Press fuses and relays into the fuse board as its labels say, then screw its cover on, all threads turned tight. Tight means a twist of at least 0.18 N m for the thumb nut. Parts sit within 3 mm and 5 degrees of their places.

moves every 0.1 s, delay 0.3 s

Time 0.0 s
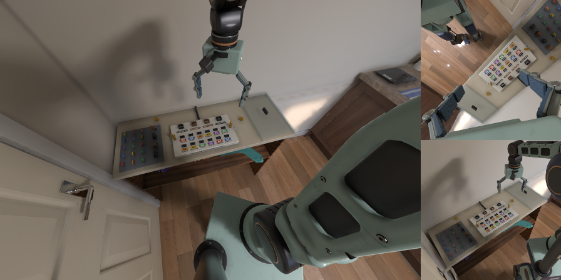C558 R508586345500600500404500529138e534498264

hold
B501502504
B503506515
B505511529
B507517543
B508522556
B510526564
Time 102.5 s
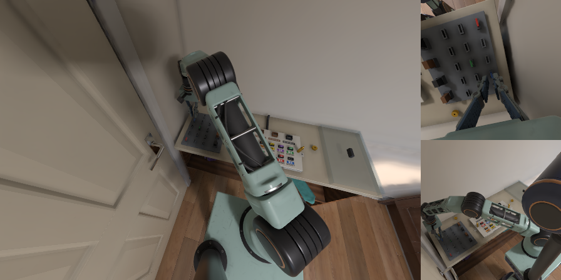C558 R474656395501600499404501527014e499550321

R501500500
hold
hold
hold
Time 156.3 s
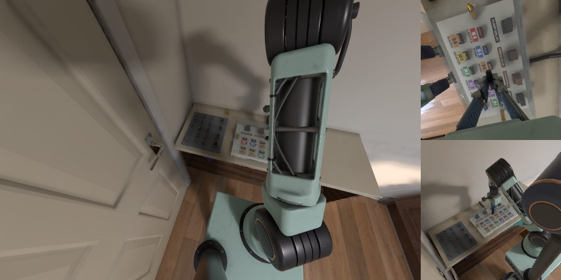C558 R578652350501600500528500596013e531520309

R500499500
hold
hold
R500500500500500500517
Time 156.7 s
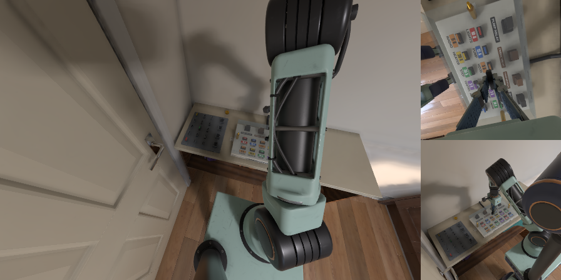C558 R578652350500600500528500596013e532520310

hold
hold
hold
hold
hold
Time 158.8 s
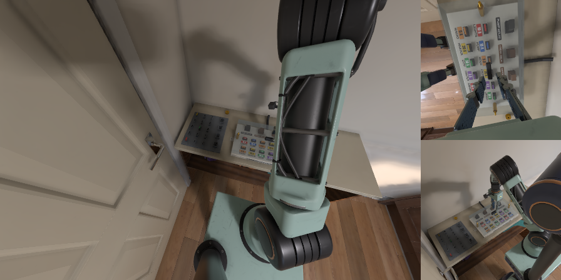C558 R585644349500600500501500600040e537516306

R547501497500449500500
R547500496501448500500
R548500496501448500500e537508497
R548500497501448500500
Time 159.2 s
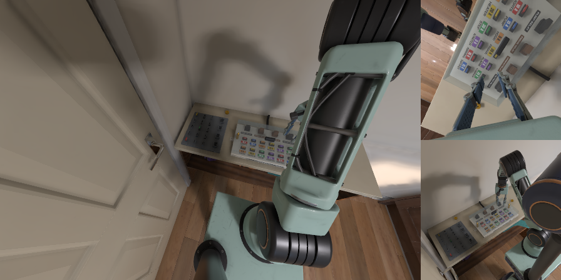C558 R605644348500600500434500575040e554518306

R547501497500448499500
R547502496500449499500
R544511496500451500500
R541522497501455500500
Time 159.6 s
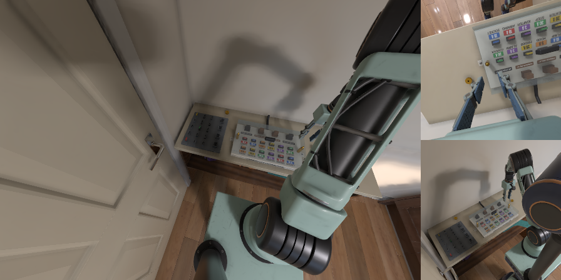C558 R626644346500600500400500507040e571522304

R532533498501465500500
R522538499501475499500
R511532500501486499500
R504521500
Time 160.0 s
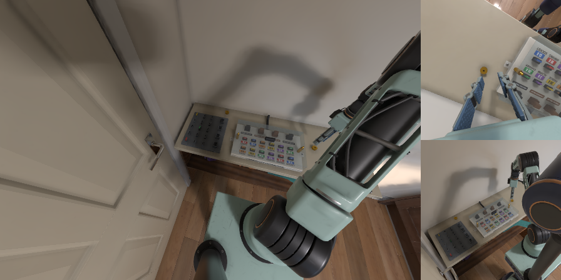C558 R643653345499600499416499445040e587532302

R500509500
hold
hold
R500500500
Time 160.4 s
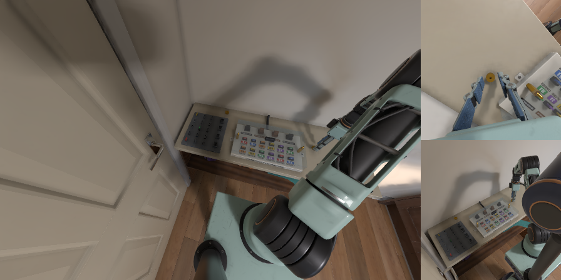C558 R646663345500600500424500435040e593538303

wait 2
R500505502
R499510504
R499512504
R500510502
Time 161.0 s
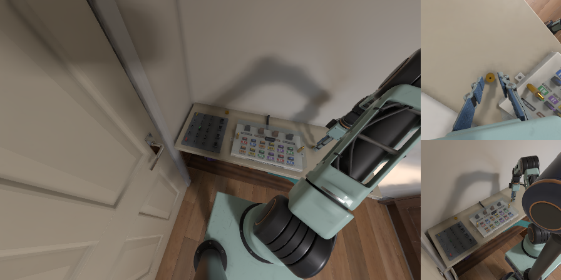C558 R646663345500600500424500436040e593538304

R500506500
R500503500
hold
hold
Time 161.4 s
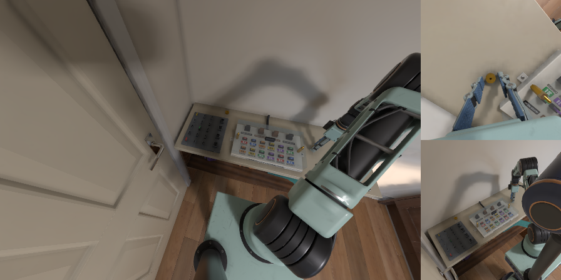C558 R646668346500600500424500436040e594541305

R500500500500500500481
hold
hold
hold
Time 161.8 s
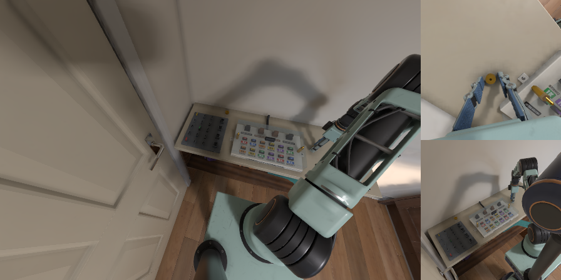C558 R645668346500600500424500436040e594541305

hold
hold
R500500500500500500495
hold
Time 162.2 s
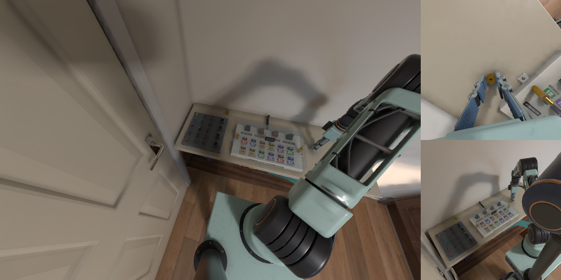C558 R645668346500600500424500436026e594541305

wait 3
R500493500500499500500
R499484499500498500500
R496469498500492500500
R491459497500483500500e486473488
R484455495500471500500
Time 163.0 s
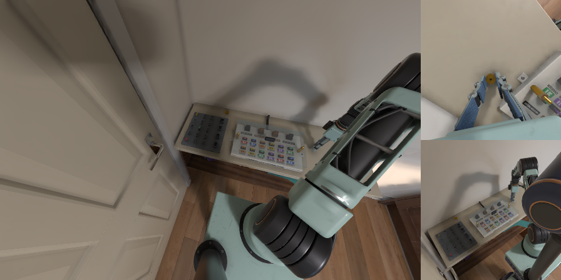C558 R645665346500600500425500434025e593539304

R478460493499461500500
R475472492499454500500
R473485492499451501500
R472495492500449501500
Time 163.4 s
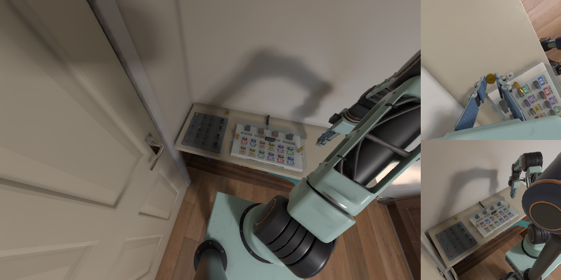C558 R639647344501600500456501410025e586526297

R473498492500450501500
R474500492500452500500
R477500494500457500500
R482503495500466501500e507497485
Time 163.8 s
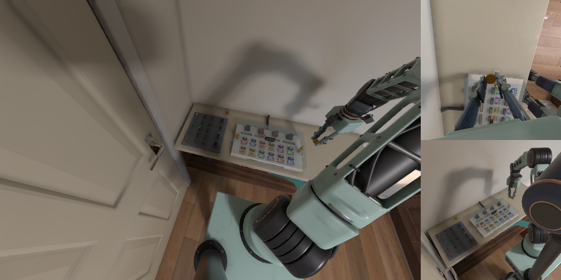C558 R627644340500600500529500404025e584519288

R488506496500477501500e513502486
R494508498500488501500e513504491
R498508500e509504496
R499505500e505503499
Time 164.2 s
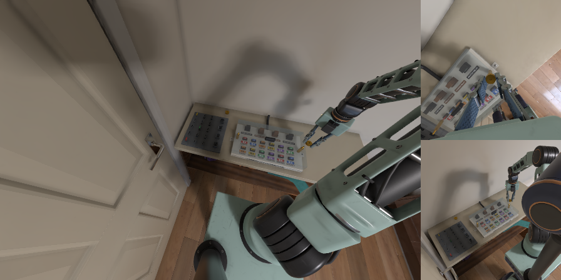C558 R619645338500600500573500431025e586517282

hold
hold
hold
hold
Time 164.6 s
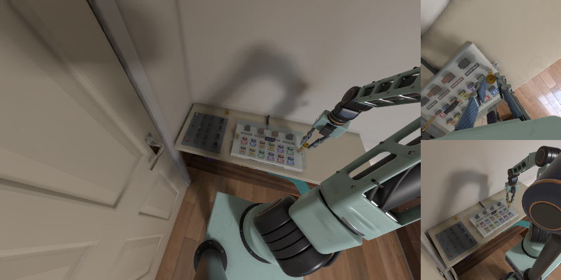C558 R618647338500600500575500434025e589518281

R500502501
R500504502e505503499
R500506501e507504498
R500506500e506504498
R500506500e504503500
R500505500e503502501
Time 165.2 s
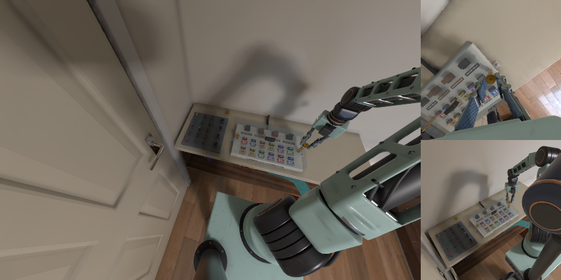C558 R618648338500600500575500434025e590519281

R500503500e501501501
R500502500e500501500
Re500501500
R500500500
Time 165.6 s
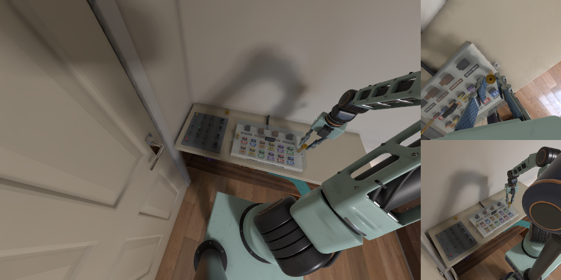C558 R618651338500600500575500434025e592521281

hold
hold
R500500500500513500500
R500500500500527500500
R500500500500541500500
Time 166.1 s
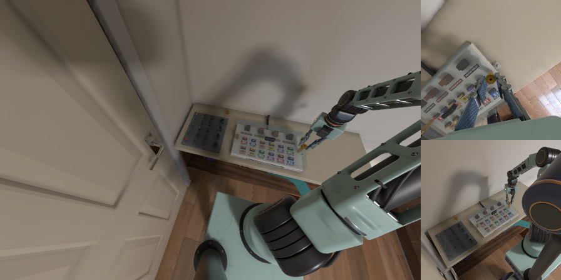C558 R618651338500600500575500434025e592521281

R500500500499550500500
R500501500499555500500
R500501499499555500500
R500501499500556500500
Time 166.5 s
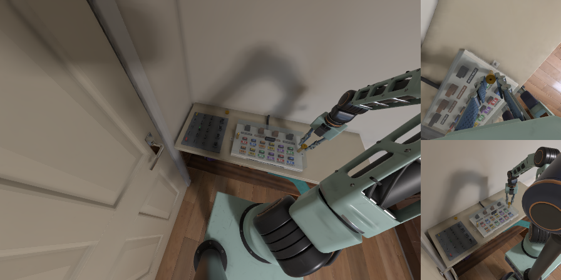C558 R618651338500600500537500407025e587519285

R500500499499557500500
R500500499499556500500
R500501499499556500500
R500501499499557500500
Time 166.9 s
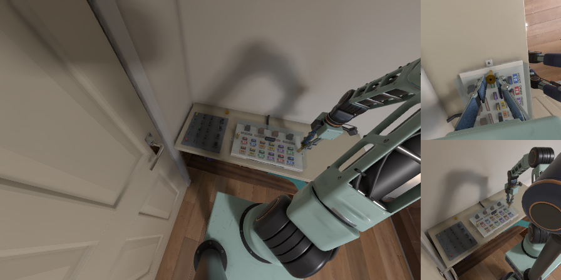C558 R618651339500600501457500410024e582518290

R499501498499556500500
R499501498499557500500
R499501498499556500500
R499501498499557500500
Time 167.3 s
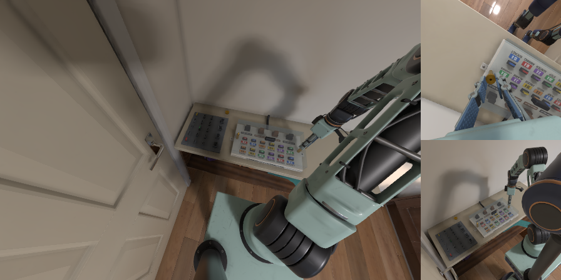C558 R618651339500600501404500472024e576518295

R499501498499556501500
R499501498499555501500
R498501498499556500500e484505516
R498501498499555500500
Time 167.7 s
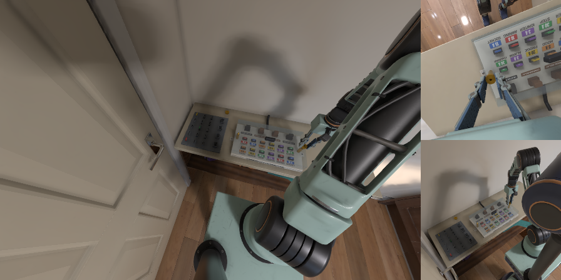C558 R619651339501600501416500554024e570519300

R498501498499556500500
R498501499500557500500
R498501499500557500500
R498501499499556500500
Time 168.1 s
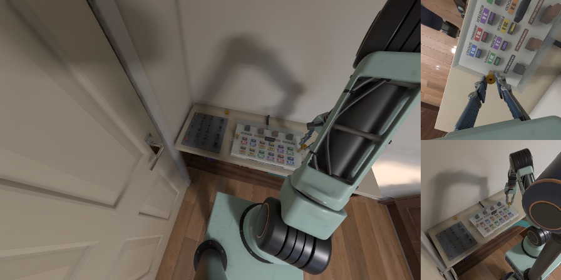C558 R619651339500600500482500598024e564521306

R498501499500555500500
R498501499500556500500e483512516
R498501499500556501500
R498502499499555500500
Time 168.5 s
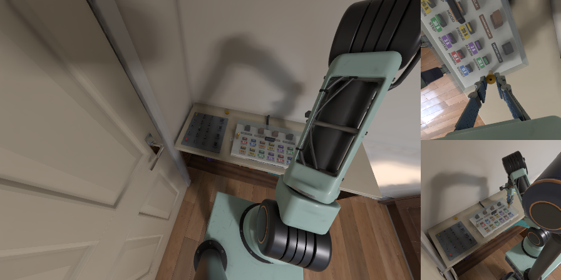C558 R619651338501600500562500578024e557524312

R498502499499556500500
R498502499499556500500
R498502499499555500500
R499502499500546500500
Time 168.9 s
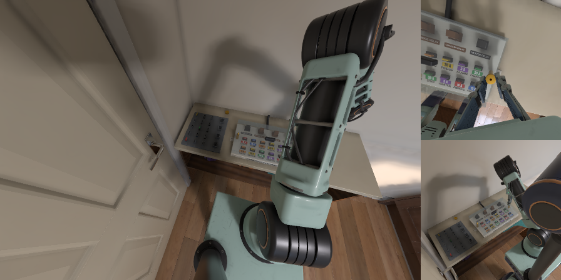C558 R619651338501600500600499507024e551529318

R499502499500535500500
R499502499499522500500
R499502499499512501511
hold
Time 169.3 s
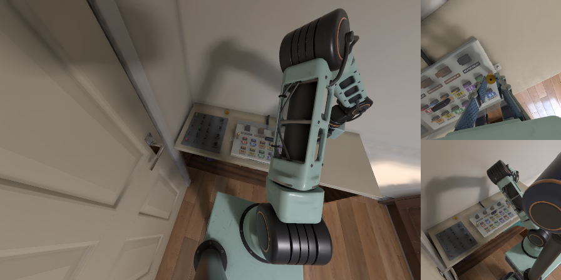C558 R619651338501600501578500438024e546534322

hold
hold
R500500500500498500500
R500500500500487500500
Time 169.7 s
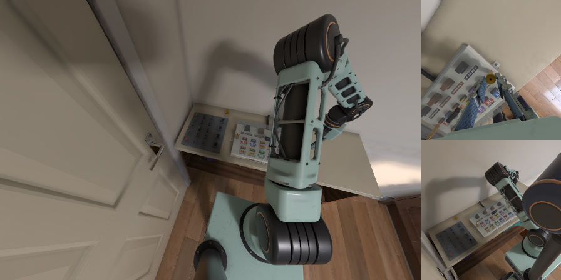C558 R618651338500600500567500426035e546535323

R500500500500474500500
R500500500500460500500e507491493
R500500500500449500500
R500499500500444500500
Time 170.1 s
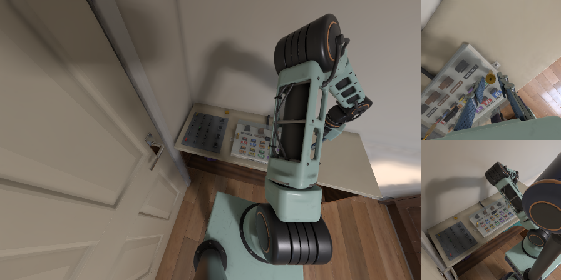C558 R618651338500600500576500435035e547534322

R500499500500443500500
R500500500500444501500
R500500500500444501500
R501500500500444500500
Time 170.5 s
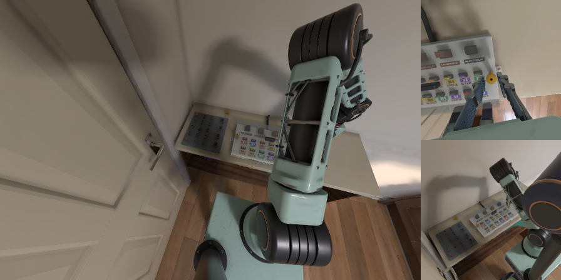C558 R618651338500600500600500505035e552528317

R500500500500444500500
R500500500500443501500
R500500500500444501500
R500499500501445500500e512494488
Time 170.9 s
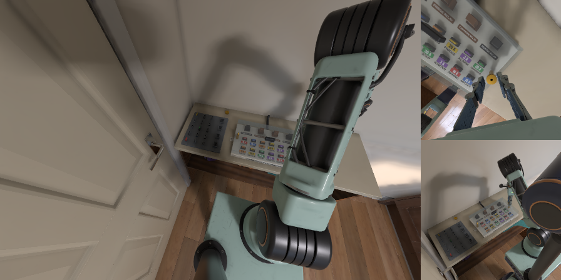C558 R618652338500600500563500578035e559524311

R500499500501445500500
R500500500500445500500
R500500500500444500500
R500500500500444500500
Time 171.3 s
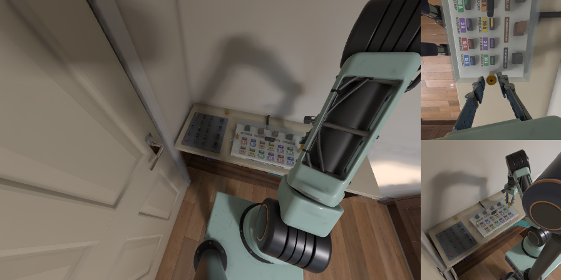C558 R618651338500600500483500599035e565521305

R500500500500444500500
R500500500500444500500
R501500500500444500500
R500500500500444500500
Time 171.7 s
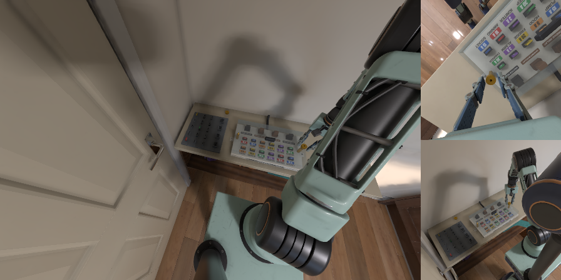C558 R618651338500600500415500553035e571519300

R500500500500445500500
R500500500500445500500
R500500500500444500500
R500500500500443500500
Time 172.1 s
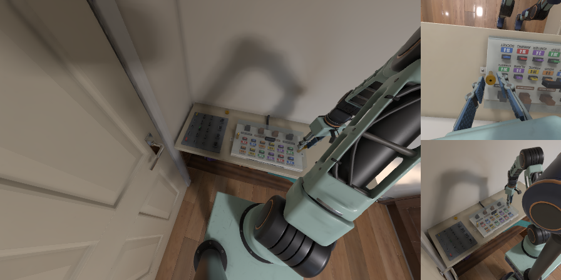C558 R618651338500600500404500472035e577518294

R500500500500443500500
R500500500500445500500
R500500500500444500500e512502490
R500500500500444500500
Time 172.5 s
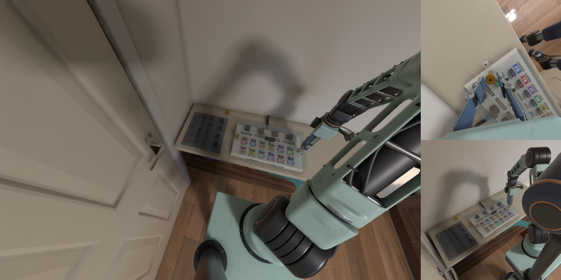C558 R618651338500600500457500410035e584519289

R500500500500445500500
R500500500500455500500
R500500500500467500500
R500500500500479500500
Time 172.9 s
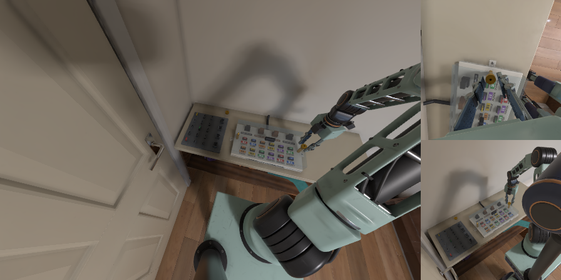C558 R618651338500600500539500408035e589520284

R500500500500488501486
hold
R500500500500499500500
hold
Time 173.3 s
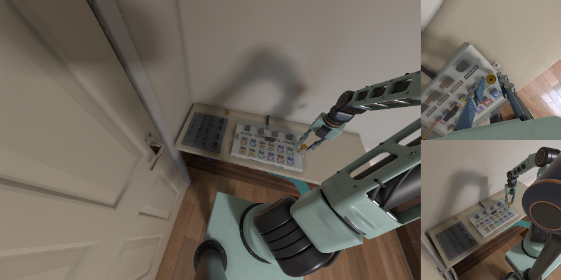C558 R618651338500600500575499434035e592521281

hold
R500500500500500500496
hold
hold
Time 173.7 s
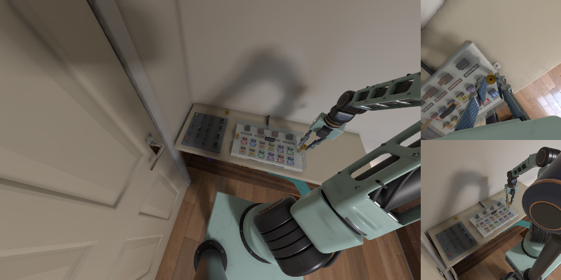C558 R618651338500600500577500436024e592521281

R500500500500513500500
R500500500500528500500
R500500500500542500500
R500500500500550500500
R500500500500555500500
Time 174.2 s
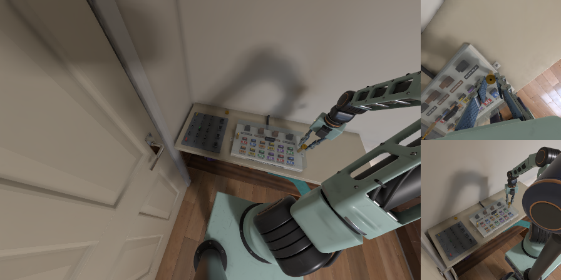C558 R618651338500600500562500422024e591521283

R500500499500556500500
R500500499500556500500
R500501499499556500500
R500501499499556500500
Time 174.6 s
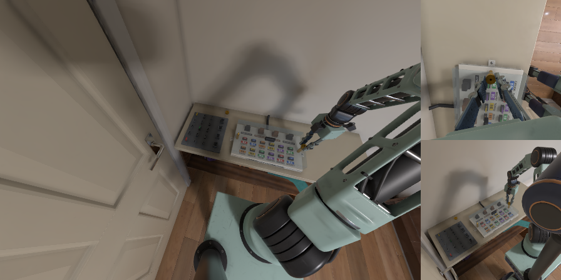C558 R618651338500600500488500401024e585519287

R500501499500556500500
R500501499499556500500
R499501499499555500500
R499501498499556500500
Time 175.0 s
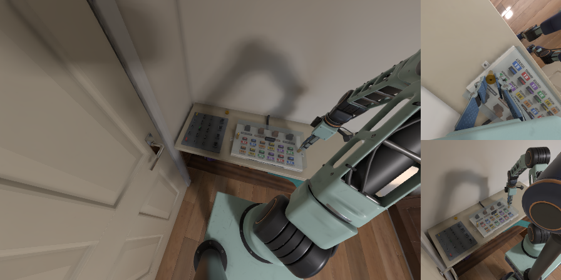C558 R618651339500600501417501444024e579518292

R499501498500556501500
R499501498500556501500
R499501498499557501500
R499501498499556501500
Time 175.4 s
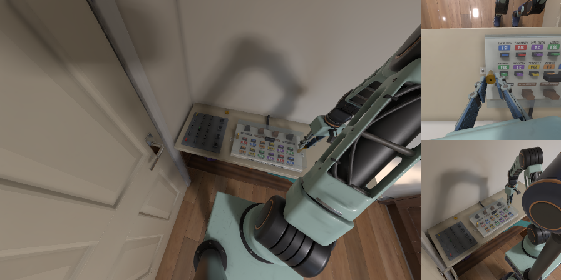C558 R619651339500600501403500523024e574519297

R498501498499556500500
R498501499499556500500
R498501499499557501500
R498501499499557501500
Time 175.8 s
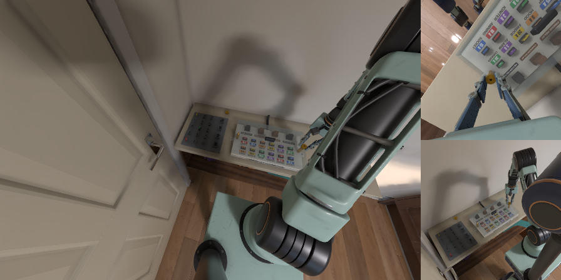C558 R619651339500600501452500588024e568520303

R498501499499556500500
R498501499500556500500
R498501499500555500500
R498502499499556500500
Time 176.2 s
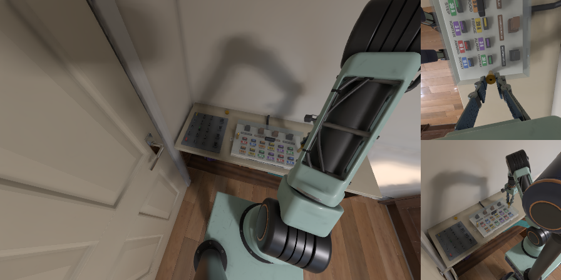C558 R619651339500600500535500594024e561522308

R498502499499556500500e483513517
R498502499500557500500
R498502499500556500500
R498502499499556501500
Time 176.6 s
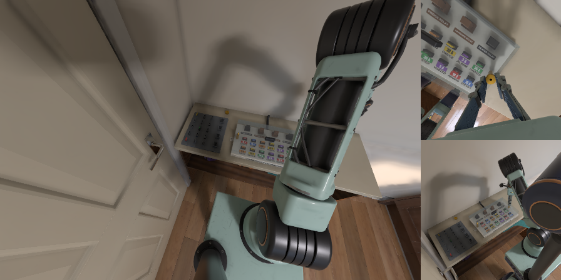C558 R619651338500600500593499537024e555526314

R498502499499555501500
R499502499499546500500
R499502499499535500500
R499502499499522500500
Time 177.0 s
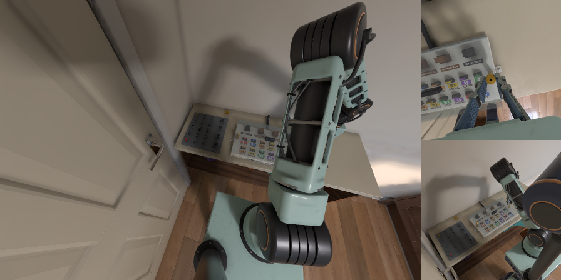C558 R619651338500600500590500456024e549532320

R499502499499512500511
hold
R499502499500501500500
R499500500500500500500
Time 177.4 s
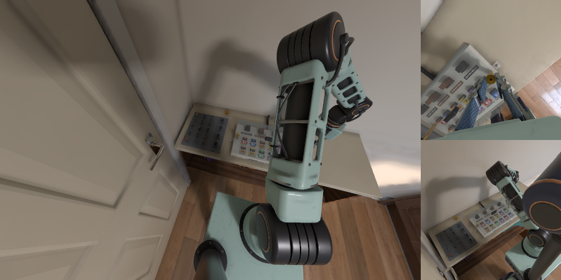C558 R619651339500600500568500427025e547534322

R500500500500498500500
R500500500500487500500e501500500
R500500500500473500500
R500500500500459500500
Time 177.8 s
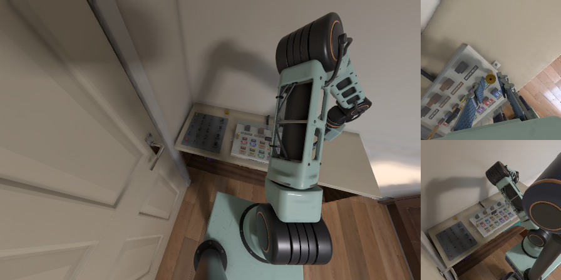C558 R618652338500600500568500426035e547534322

R500500500500449500500
R501500500500444500500
R500500500500444500500
R500500500500443500500
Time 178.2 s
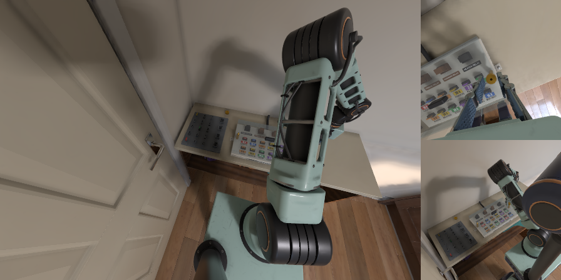C558 R618652338500600500596500474035e550531319

R500499500500444500500
R500499500500444501500
R500500500500444501500
R500500500500443500500
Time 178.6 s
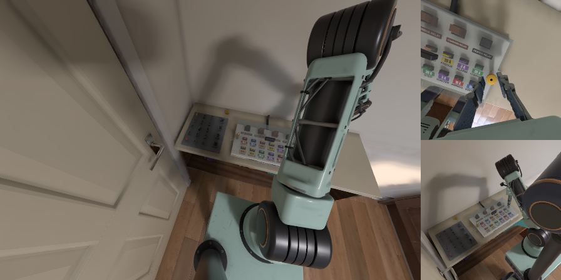C558 R618652338500600500584500555035e556525313

R500500500500445500500
R500500500500444500500
R501500500500444500500
R500500500500444500500
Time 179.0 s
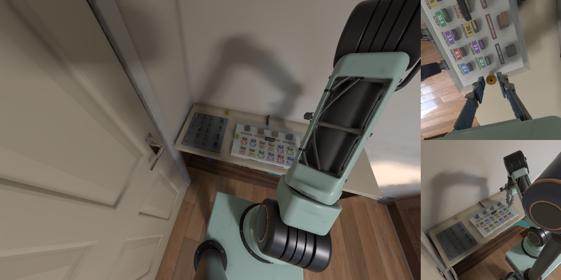C558 R618652338500600500515500599035e563522307

R500500500500444501500
R500499500500444501500
R500500500500445500500e511498489
R500500500500443500500
